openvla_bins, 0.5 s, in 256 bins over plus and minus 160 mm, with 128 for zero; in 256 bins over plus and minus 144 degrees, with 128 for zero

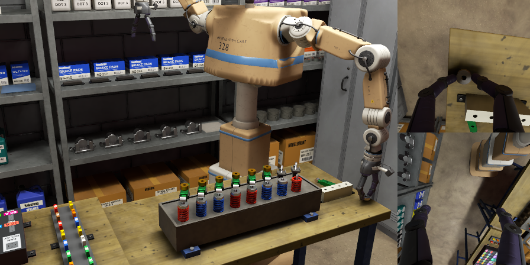R -247 -428 1826, 0 93 36, 71 25 -66, 126, tips 0 -74 146, 0 74 147. L 622 231 1521, 0 93 36, -82 20 -53, 27, tips 0 23 146, 0 -21 146. Base. Camera 1582, 0 -93 -35

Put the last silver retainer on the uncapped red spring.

128 128 128 128 128 128 255 128 128 128 128 128 128 80 88 96 128 128 128 25 128 128 128 128 128 128 128 128 128
